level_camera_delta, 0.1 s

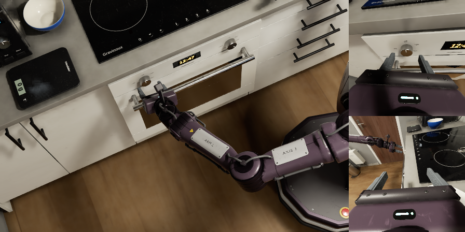R 177 1478 1077, -83 37 -43, -43 8 90, 110. L -238 1662 798, -42 49 76, 91 17 39, 65. Camera 2500, -8 92 38, 100 9 0

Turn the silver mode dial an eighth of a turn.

R500500500500500500500 L495506509
